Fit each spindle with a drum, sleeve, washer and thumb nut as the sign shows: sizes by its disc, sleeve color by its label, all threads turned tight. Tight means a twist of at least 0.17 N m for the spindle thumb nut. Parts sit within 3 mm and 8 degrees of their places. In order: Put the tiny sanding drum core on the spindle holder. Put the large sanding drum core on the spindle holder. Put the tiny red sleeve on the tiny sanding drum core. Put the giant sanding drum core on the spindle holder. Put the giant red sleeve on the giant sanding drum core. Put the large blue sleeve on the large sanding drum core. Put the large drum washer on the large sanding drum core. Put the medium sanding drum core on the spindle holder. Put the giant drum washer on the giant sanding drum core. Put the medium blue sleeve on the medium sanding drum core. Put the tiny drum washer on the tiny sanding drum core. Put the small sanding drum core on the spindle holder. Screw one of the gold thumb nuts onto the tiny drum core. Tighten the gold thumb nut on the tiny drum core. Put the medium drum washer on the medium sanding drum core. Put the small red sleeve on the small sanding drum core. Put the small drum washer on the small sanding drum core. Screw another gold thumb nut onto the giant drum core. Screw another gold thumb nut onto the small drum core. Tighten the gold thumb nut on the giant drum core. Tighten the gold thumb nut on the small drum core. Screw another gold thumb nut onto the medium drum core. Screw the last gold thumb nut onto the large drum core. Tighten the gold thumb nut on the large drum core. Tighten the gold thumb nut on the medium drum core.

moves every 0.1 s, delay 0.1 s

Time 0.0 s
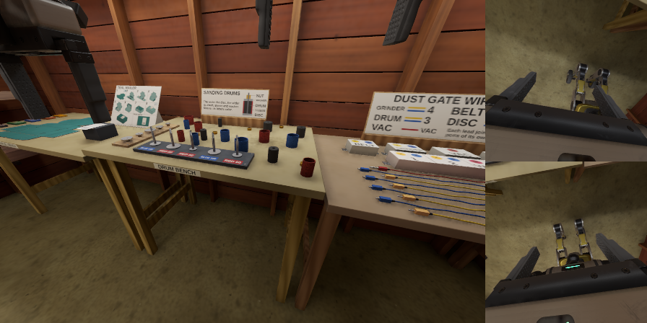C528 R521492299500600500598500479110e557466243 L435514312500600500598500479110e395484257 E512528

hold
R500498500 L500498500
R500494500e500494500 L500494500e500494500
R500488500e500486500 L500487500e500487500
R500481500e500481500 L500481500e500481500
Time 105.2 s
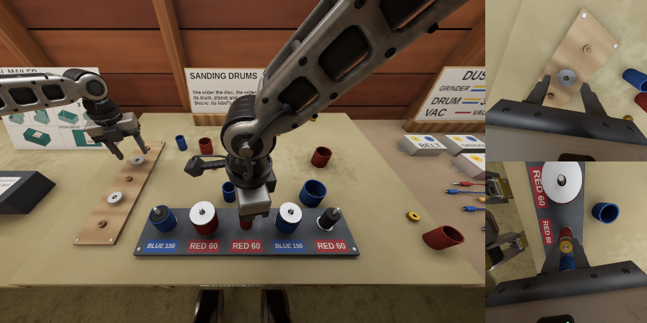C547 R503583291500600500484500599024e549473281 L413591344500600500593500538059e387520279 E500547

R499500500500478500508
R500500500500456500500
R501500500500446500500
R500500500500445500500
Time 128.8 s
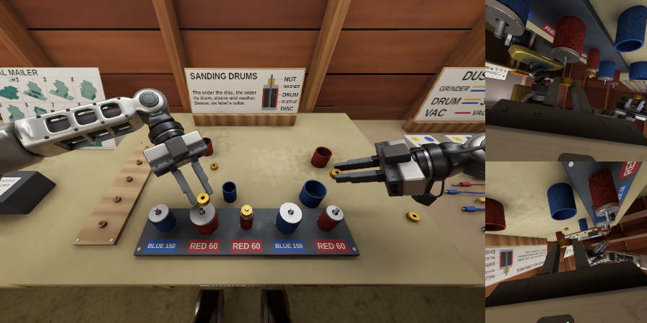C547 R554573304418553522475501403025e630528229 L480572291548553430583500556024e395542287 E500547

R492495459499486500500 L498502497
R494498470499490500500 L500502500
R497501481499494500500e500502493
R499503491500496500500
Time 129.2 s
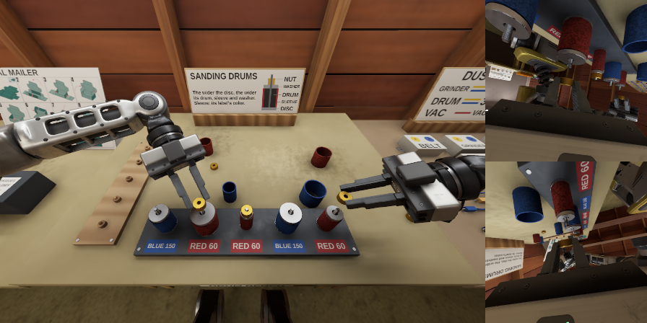C547 R552571292416553509489500401025e630527224 L479572290547553429583500555024e395542287 E500547

R500503497
R499503500 L500500500
hold
hold
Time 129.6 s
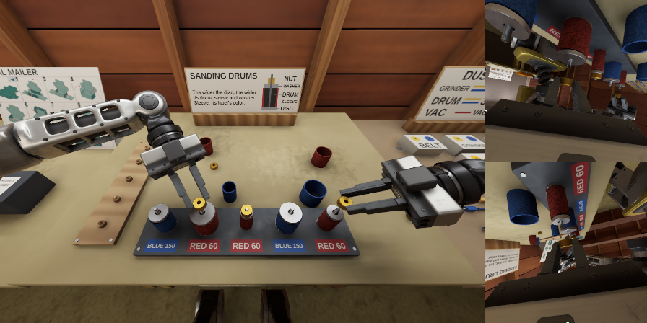C547 R551572290415553507492500400025e630528223 L479572290547553430583500555024e395542287 E500547

hold
R501500500
hold
hold
R500506500 L499505501
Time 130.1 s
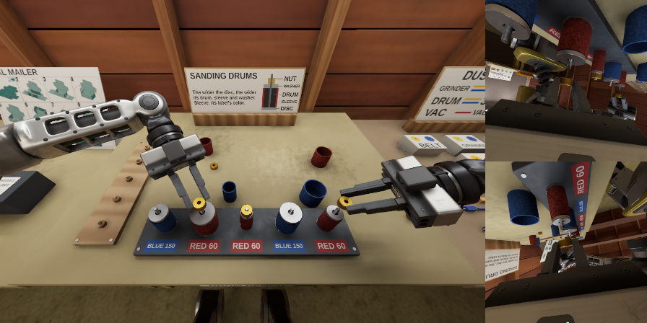C547 R551572290415553507492500400025e630528223 L479572290547553430583500555024e395542287 E500547

R500511500 L499511502
R500511500 L499512501
R500509501 L499509500
R500508500 L499508500
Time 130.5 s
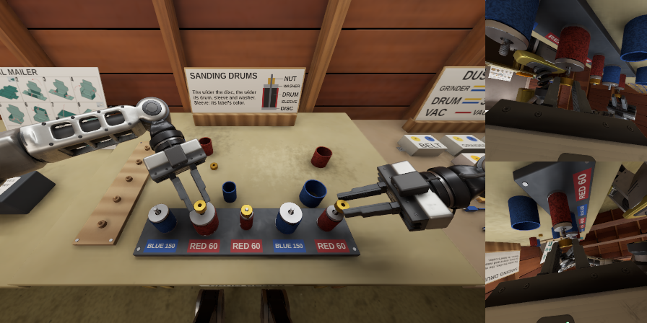C547 R551577290415553507492500400025e630528225 L479577290547553429583500555024e395544286 E500547

R500508500 L500508501
R500510500499500499500 L501509500
R499511500 L500508500
L500504500
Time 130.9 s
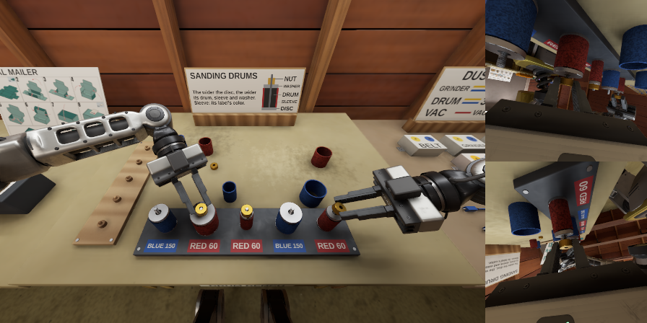C547 R551579290415553507492500400025e630528226 L479580290547553430583500556024e395545286 E500547

L500501500500501500500
hold
hold
R501501500500501500510 L501501499500500500509
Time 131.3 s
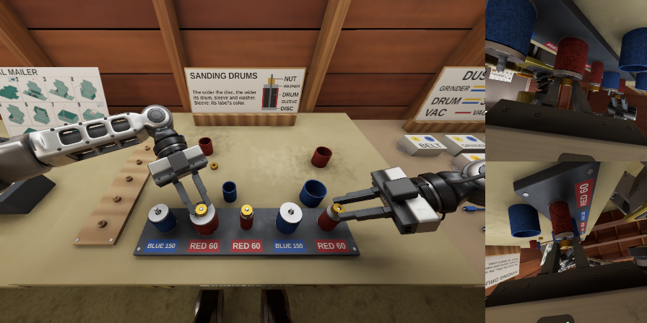C547 R551580290415553507492500400025e630528226 L479580291547553429584500555023e395546287 E500547

R501501500500501500508
hold
hold
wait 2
R500500500500500499500
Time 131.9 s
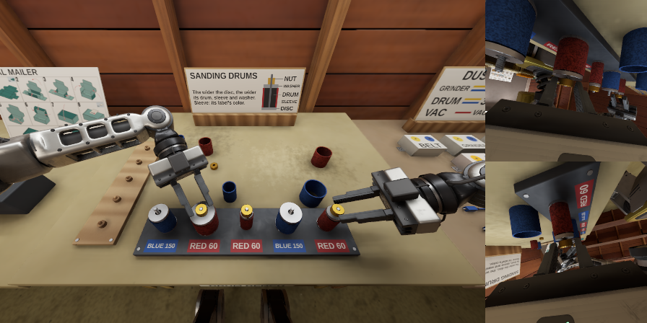C547 R551580290416553508491500400033e630528226 L479581290547553429584500555032e395546286 E500547

R500501500500499497500 L500500500503500502500
R500501500500499494500 L500501500506500504500
R499501500499500489500 L500501500509500506500e497487501
R499502500498500484500 L500502500512500508500
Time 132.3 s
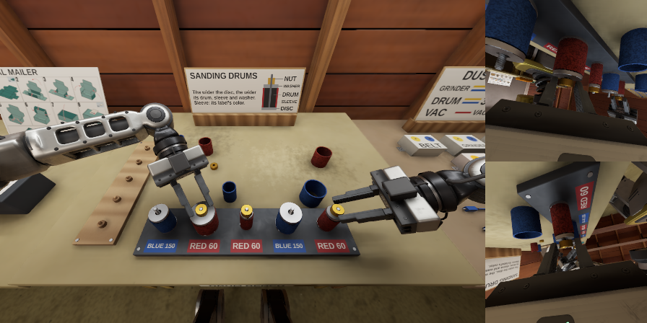C547 R551581290419559507492500400033e630528226 L479581290544559432584500555032e395545287 E500547

R499502500498500482500 L500502500515500510500
R500502500499500481500 L500502500516499511500
R500501500499500481500 L500501500516500511500
R500501500498500481500 L500501500516500510500
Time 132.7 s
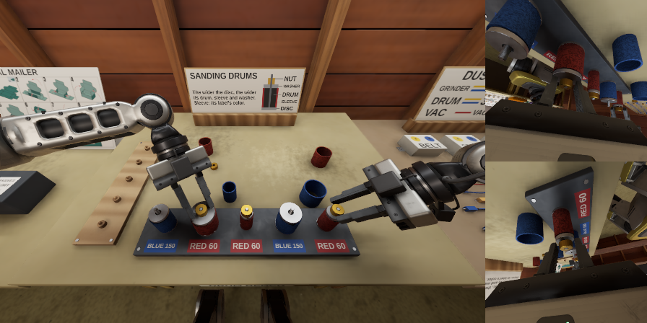C547 R551581290441580505492500400033e630529233 L479582290533580450584500555032e395537288 E500547

R500502500498501481500 L500502501516500510500
R501502500499501481500 L499502501515500511500
R501501500499500481500 L499501501515500511500
R501500500498500482500e492498539 L499500501516500510500
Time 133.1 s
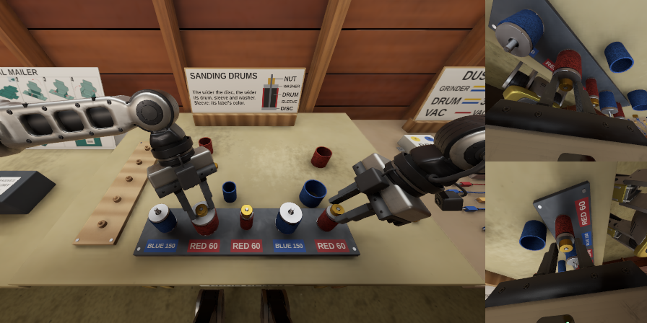C547 R551582290465594503491500400033e629530246 L479582291519594471583500555032e398531291 E500547

R500501500498500482500 L500500501516500510500
R501501500499500482500 L500500500515500510500
R501501500499500484500 L500501500512500509500
R501499500499500487500 L499500501510500507500
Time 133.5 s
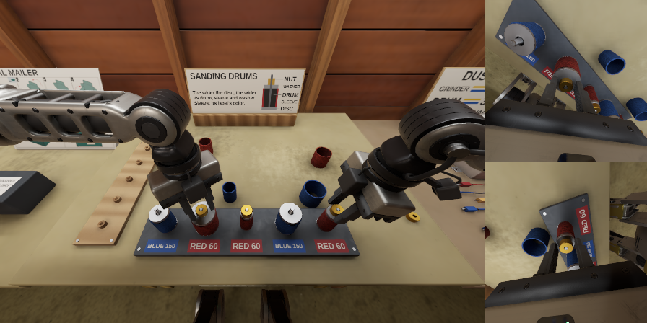C547 R552583290488599501491500400033e625530259 L479583291507599490584500555032e402527294 E500547

R500499499499500491500 L499500501507500505500
R500500499499496494500 L500500500505497503500
R500500500500478497500 L500500500502481502500
R500500501500459500500 L500500500501467501488
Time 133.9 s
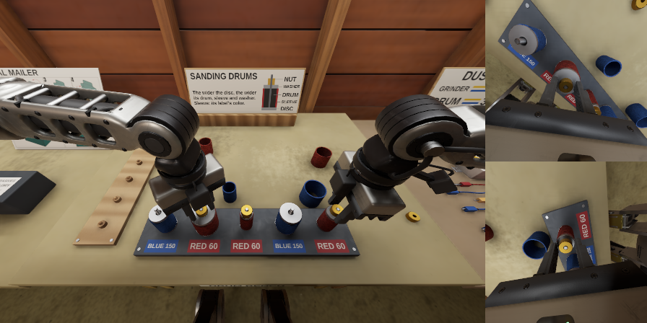C547 R552582290500600500497500400033e621529269 L479583291500600500581500559032e406524297 E500547

R500500500500449500500 L500500500500474500500
R500500500500447500500e501498500 L500500499500494500500
R500501500500447500500 L500500500500521500500
R501500500499447500500 L500500500500543500500e501499500
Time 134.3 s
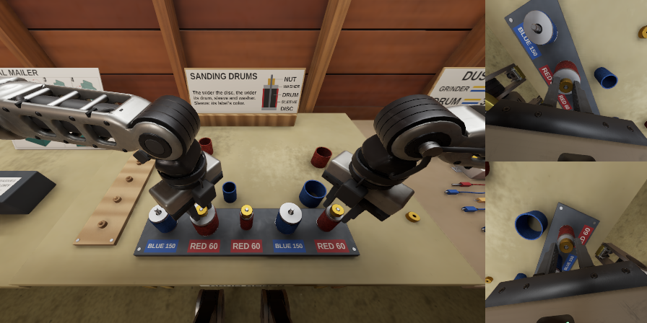C547 R552582290500600500565500424033e621529269 L478583291500600500565500576024e407524297 E500547

R500500499499446500500 L500500500500553500500
R500500500500446500500 L500500500499555500500
R500500500500447500500 L500500500499555500500
R500500500500447500500 L500500500500555500500
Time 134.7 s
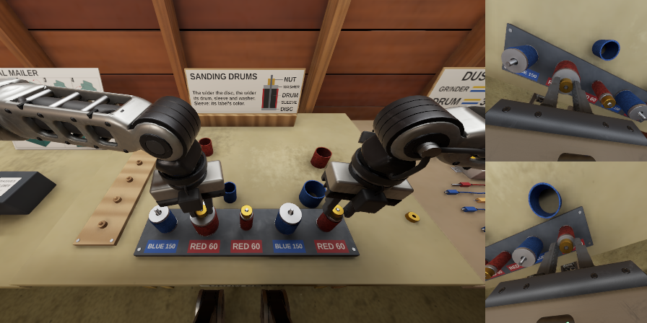C547 R552583290500600500600500503033e620530269 L479583291500600500600500500024e407525297 E500547

R500500500500447500500e499498499 L499500500500555500500e499498499
R500500500500447500500 L499500500500555500500
R500500500500447500500 L499500500500555500500
R499500500500450500500 L499500500500551500500e501500500
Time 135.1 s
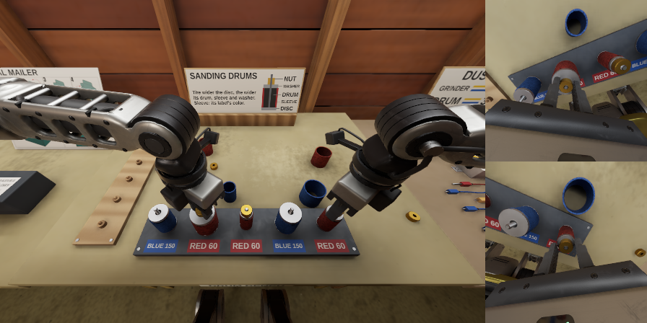C547 R552582290500600500569500573033e621529269 L479583291500600500569500427024e406525297 E500547

R500500500500468500500 L499500500500532500500e501487499
L498500500500512501500e502477499
R500500500 L498500500500502501500e503473498
Le505471497
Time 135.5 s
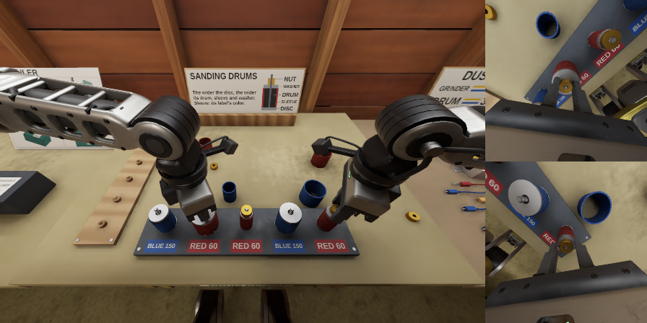C547 R552583290500600500545500589033e621530269 L479583291500600500545500411024e407521297 E500547

Le505470496
R500500500500500500489 L498500500500500500500e506469494
L498500500500516500500e503486497
L498500500500537501500
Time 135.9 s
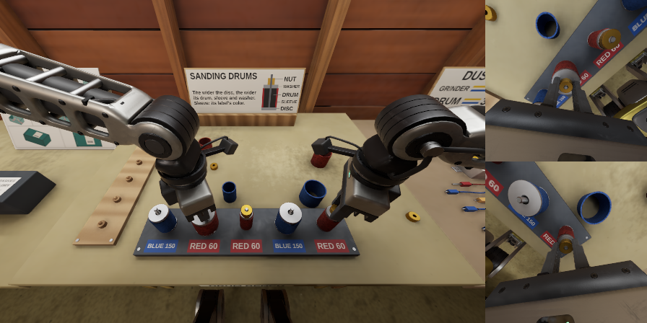C547 R552582290500600500546500589024e620529269 L479583291501600500542500409024e409508295 E500547

R500500500499516500500 L498500500500550501500
R500500500500538500500 L499500501500554501500
R500500500500551500500e500497501 L500500501500555500500e499502500
R500500500500555500500 L500500501500555500500
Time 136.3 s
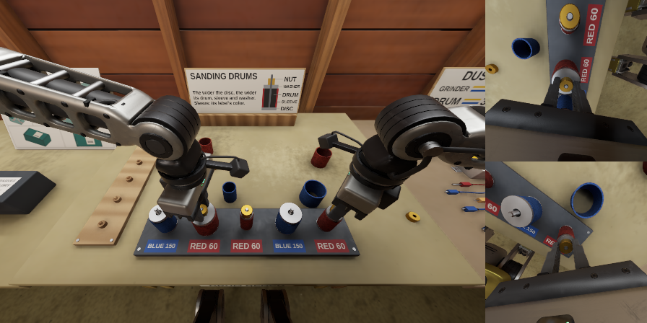C547 R552582290500600500574500567024e621530269 L478583291500600500471500404024e409510296 E500547

R500500500500555500500 L500500501500555500500
R500500500500555500500 L500500500500555500500
R500500500500555500500 L500500500500556500500e498504501
R500500500500555500500 L500500500500556500500
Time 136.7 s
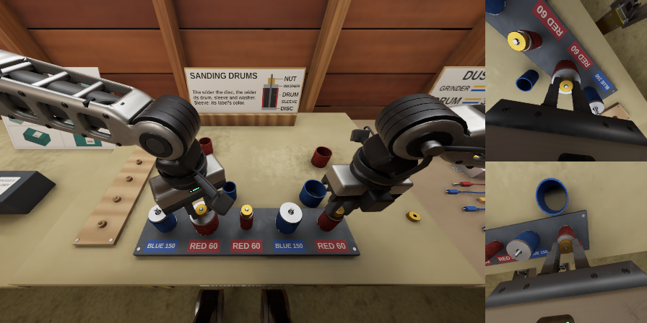C547 R552582290500600500598500483024e621529269 L479583291500600500406500465024e408512296 E500547

R500500500500555500500 L500500500500555500500e499502500
R500500500500555500500e501499500 L499500500499555500500
R500500500500555500500 L499500500499555500500
R500500500500555500500 L499500500500555500500
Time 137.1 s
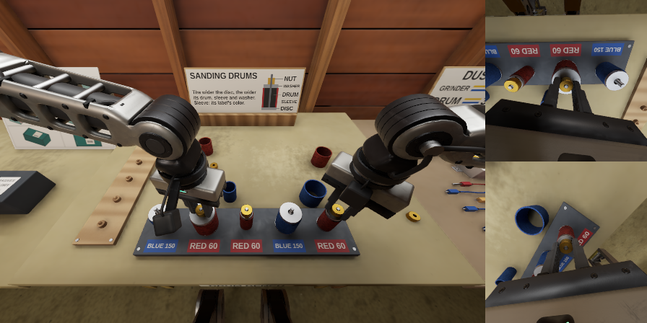C547 R552582290500600500563500423024e621529269 L479583291500600500406500535024e408513296 E500547

R500500500500555500500 L499500500500555500500e499502500
R500500500500555500500 L499500500500554500500
R500500500500544500500e500497501 L499500500500543500500
R500500500500527500500 L499500501500527500500
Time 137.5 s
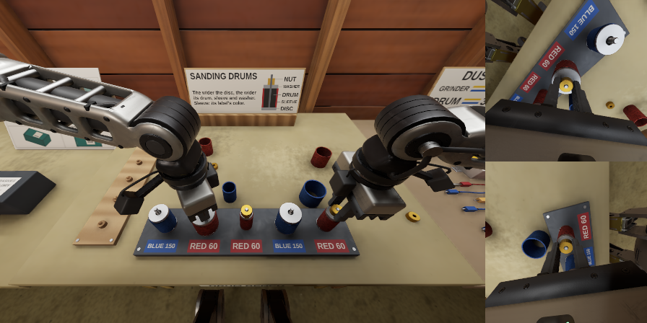C547 R552583290500600500483500401024e621529269 L479583291500600500464500593024e408515296 E500547

R500500500500517500500 L499500501500517500500
R500500500500514500500 L499500501500514500500
R500500500500513500500 L499500501500513500500
R500500500500513500500 L499500501500513500500
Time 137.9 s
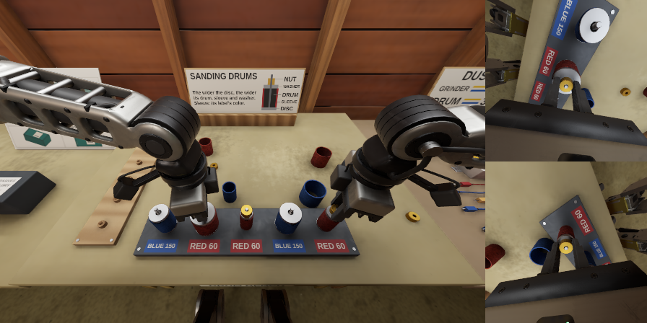C547 R552583290500600500463500407024e621529269 L479583291500600500484500599024e408516297 E500547

R500500500500514500500 L499500500500514501500e499506501
R500500500500515500500 L499500499500513501500e497534503
R500500500500527500500 L499500499501508501500e497539503
R500500500500543499500e499497502
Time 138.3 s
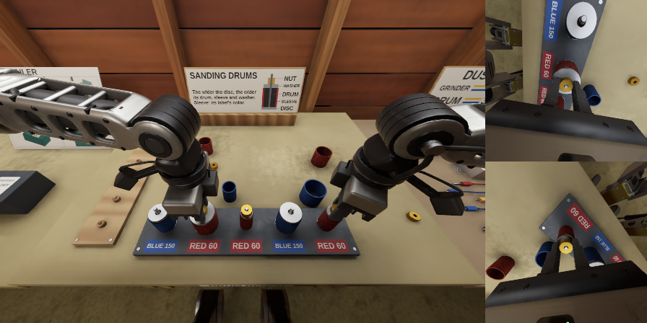C547 R552582290500600500443500418024e621529269 L479582291500600500503500600024e407521297 E500547

R500500500500552500500 Le500507501
R500500500500555500500
R500500500500555500500
R500500500500554500500
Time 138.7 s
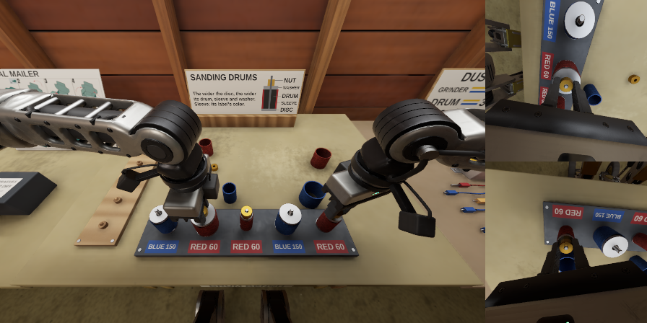C547 R552584290500600500402500480024e621529269 L479584291500600501504499600024e407529297 E500547

R500500500500537500500
R500500500500515500500
R500500500500503500500
hold
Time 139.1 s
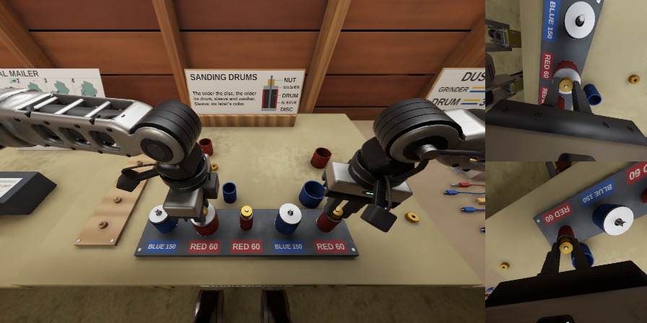C547 R552584290500600500403500523024e621530269 L479584291500600501504499600024e407528297 E500547

R500500500500501500500
R500500500500518500500
R500500500500540500500
R500500500500552500500
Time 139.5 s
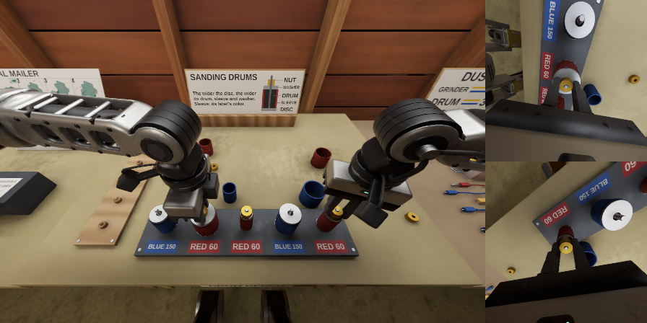C547 R552584290500600500409500541024e621530269 L479584291500600501504499600024e407528297 E500547

R500500500500554500500
R500500500500555500500e499497501
R500500500500554500500
R500500500500537500500
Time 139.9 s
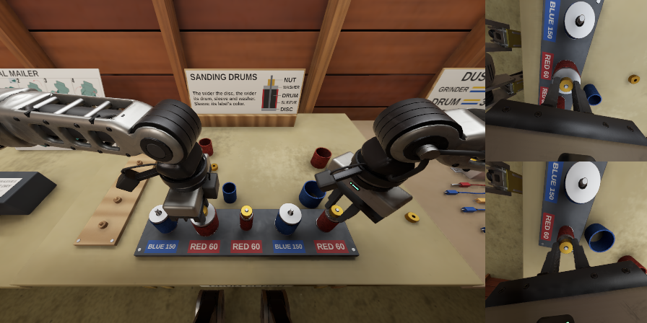C547 R552583290500600500475500597024e621529269 L479583291500600501504499600024e407528297 E500547

R500500500500515500500
hold
hold
R500500500500478500509 L499500501499479500510
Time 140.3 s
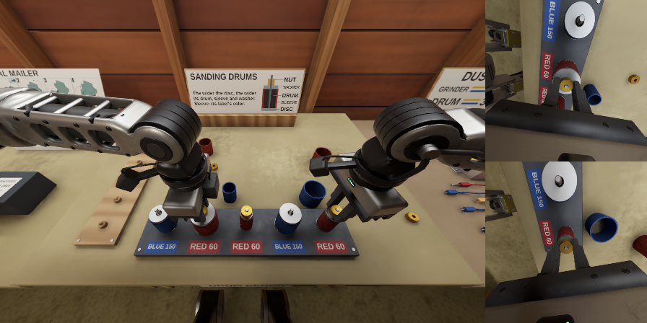C547 R552583290500600500488500599024e621529269 L479583291500600501504499600024e407528297 E500547

R500500500500456500500 L499500501499457500509
R500500500500446500500 L499500501500447500500
R500499500500445500500 L500500500500447500500
R500499500500445500500e499497501 L500500500500447500500e500497500
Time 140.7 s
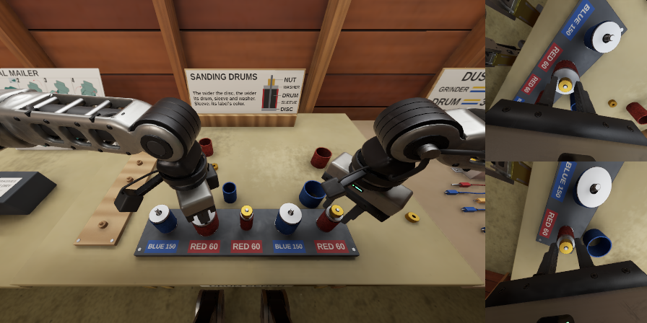C547 R552583290500600500433500574033e621530269 L478583291500600500448500585033e407529297 E500547

R500500500500446500500 L500500500500447500500
R500500500500446500500 L500500500500447500500
R500500500500446500500 L500500499500447500500
R500500500500445500500 L500500500500447500500
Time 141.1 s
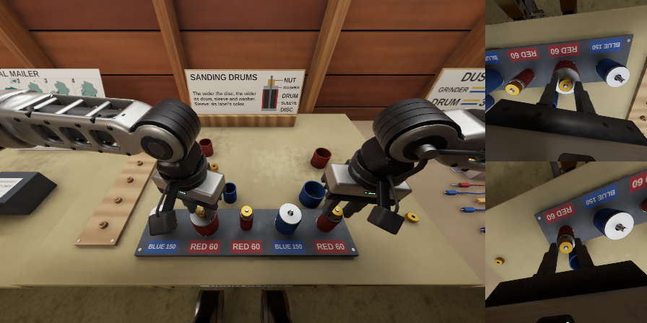C547 R552584290500600500400500503033e621530269 L478584291500600500403500524033e406529297 E500547

R500500500500445500500e501498500 L500500500500447500500
R500500500500445500500 L500500500500447500500
R500500500500446500500 L500500500500447501500e501497502
R500500499500446500500 L500500500500447501500
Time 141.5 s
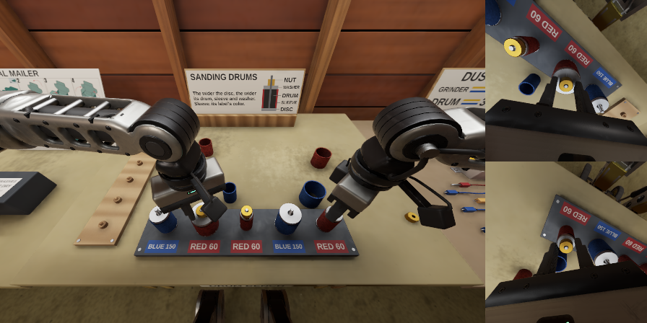C547 R552583290500600500429500430033e621530269 L478584291500600500414500448033e406529297 E500547

R500500500500446500500 L500500500500447500500
R500500500500445500500 L500500500500448500500
R500500500500445500500e500498500 L500500500500448500500
R500500500500446500500 L500500500500447500500
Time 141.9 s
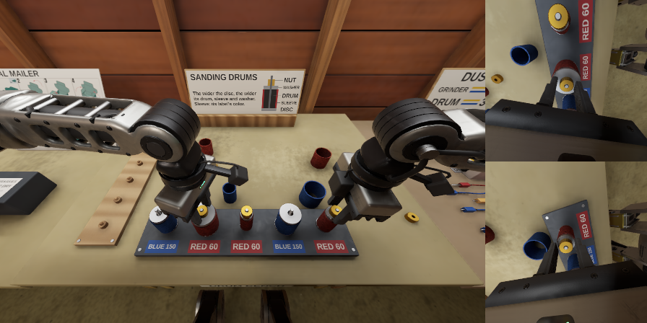C547 R552583290500600500501500400033e621530269 L478584291500600500475500403033e406529297 E500547

R500500500500446500500 L500500500500447500500e500497500
R500500500499445500500 L500500500500447500500
R500500500499445500500 L500500500500447500500
R500500500500446500500 L500500500500447500500
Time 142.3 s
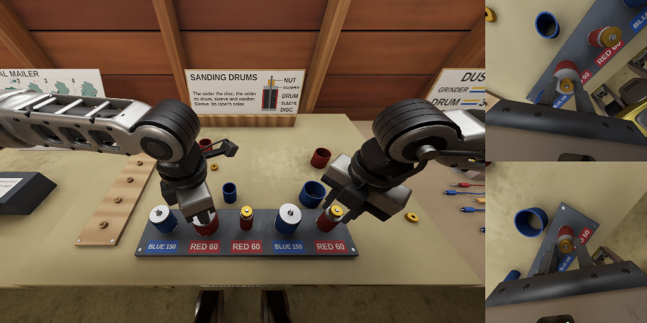C547 R552584290500600500580500439033e620530269 L478584291500600500559500419033e406529297 E500547

R500500500500446500500e501498500 L500500500500447500500
R500500500500446500500 L500500500500447500500e501498501
R500500500500445500500 L500500500500447500500
R500500500500445500500 L500500500500447500500
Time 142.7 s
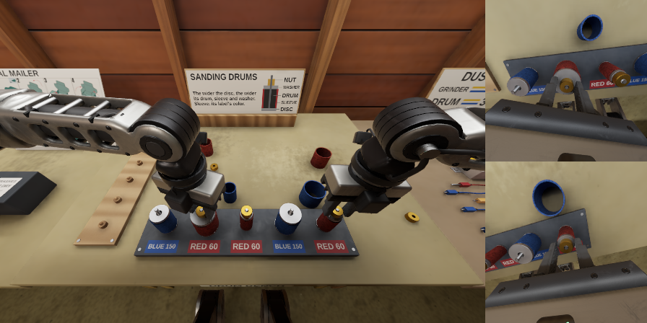C547 R552583290500600500600500505033e621529269 L478584291500600500597500475033e406529297 E500547

R500501500499446500500 L500500500500447500500
R500500500500446500500 L500500500500447500500
R500500500500449500488 L500500500500447500500e501498501
R500500500500468500500 L500500500500447500500
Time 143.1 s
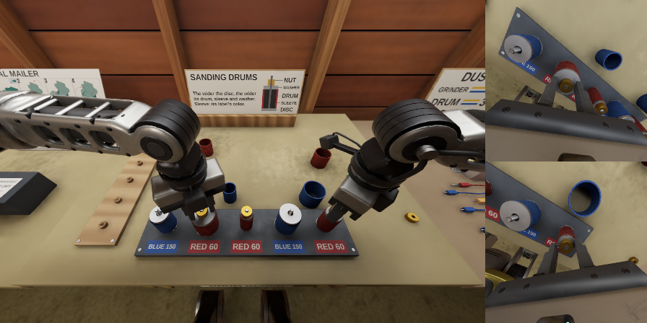C547 R552584290500600500559500580024e621530269 L478584291500600500581500559033e406529297 E500547

R500500500500492500500 L500500500500451500488
R500500500500520500500 L500500500500469500500
R500500500500543500500e501496500 L500500500500492500500
R500500500500553500500 L500500500500521500500
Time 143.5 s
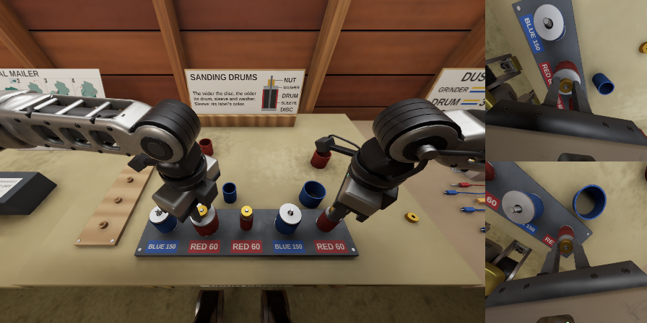C547 R552584290500600500568500573024e621530269 L478584291500600500546500589023e406529297 E500547

R500500500500555500500 L500500500500543500500e500497500
R500500500500555500500 L500500500500553500500
R500500500500555500500 L500500500500555500500
R500500500500555500500 L500500500500555500500
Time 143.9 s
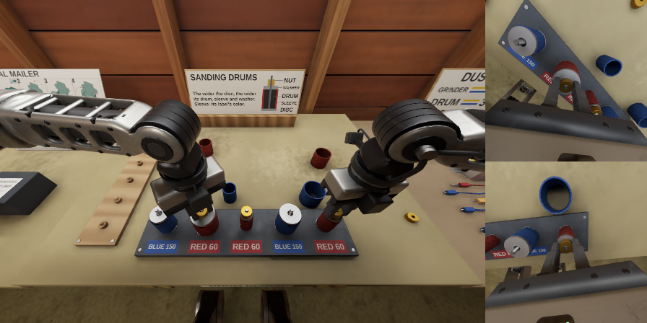C547 R552584290500600500600500501024e621530269 L478584291500600500589500546024e406529297 E500547

R500500500500555500500 L500500500500555500500
R500500500500555500500 L500500500500555500500
R500500500500555500500e500498500 L499500500500556500500e499498500
R500500500500555500500 L499500500500556500500
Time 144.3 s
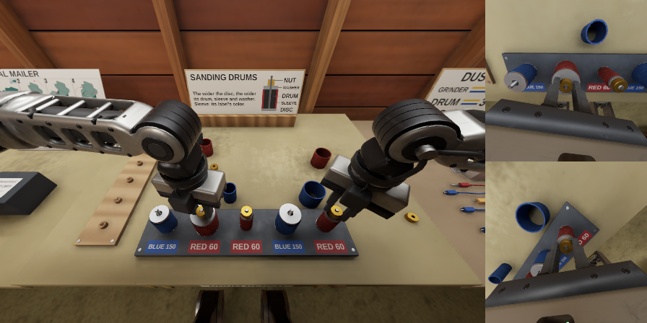C547 R552584290500600500570500428024e621531269 L479584291500600500594500467024e407529297 E500547

R500500500500555500500 L499500500500555500500
R500500500500555500500 L499500500500555500500
R500500500500555500500 L499500500500555500500
R500500500500555499500e500498501 L498500500500555500500e499498501
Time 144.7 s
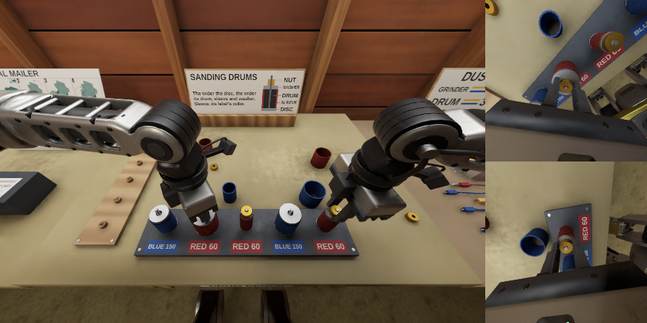C547 R552584290500600500496500400024e621530269 L479584291500600500540500409024e407529297 E500547

R500500500500556499500 L498500501500555501500
R500500500500556500500 L498500501500555501500
R500500500500555500500 L498500501500554501500
R500500500500555500500e500497500 L498500501500554500500
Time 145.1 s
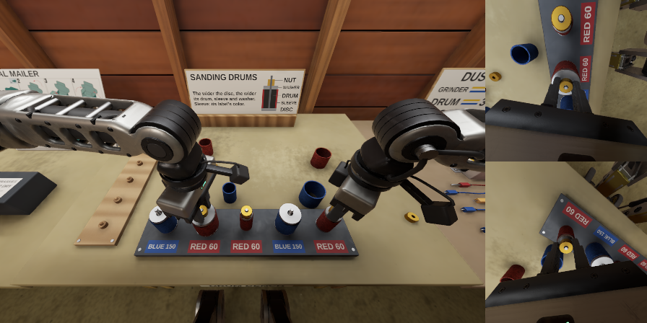C547 R552584290500600500418500443024e621530269 L479584291500600500453500412024e407529297 E500547

R500500500500555500500 L498500501500555500500
R500500500500555500500 L498500502500555500500e500497500
R500500500500555500500 L499500502501555500500
R500500500500555500500 L499500502501555500500
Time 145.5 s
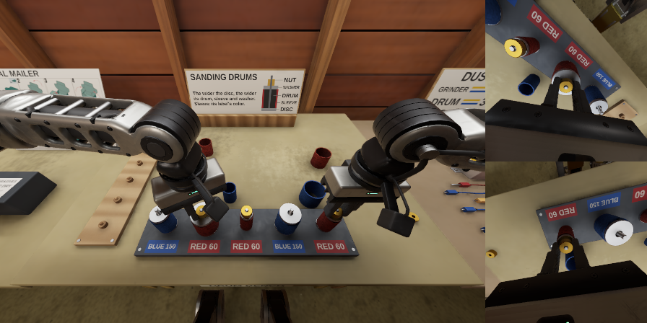C547 R552584290500600500400500510024e621530269 L479584291500600499407500464024e406529297 E500547

R500500500500555500500 L499500502501555500500
R500500500500555500500 L499500502501555500500
R500500500500555500500 L499500502501555500500
R500500500500555500500e499497501 L500500502500555500500e500496500
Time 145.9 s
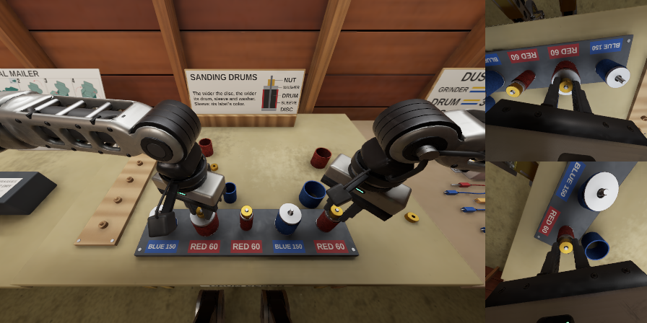C547 R552584290500600500439500579024e621530269 L478584291500600499410500544024e406529297 E500547

R500500500500551500500 L500499502500555500500
R500500500500533500500 L500500502500555500500
L500500502500551499500
L500499501500532499500
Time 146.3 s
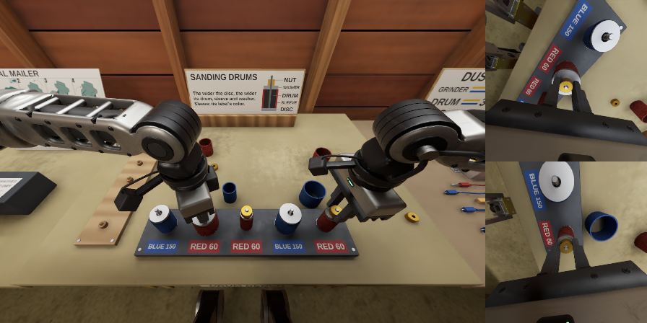C547 R552584290500600500493500600024e621530269 L478584291499600499469500595024e407529297 E500547

hold
L500499501501502500500
hold
hold
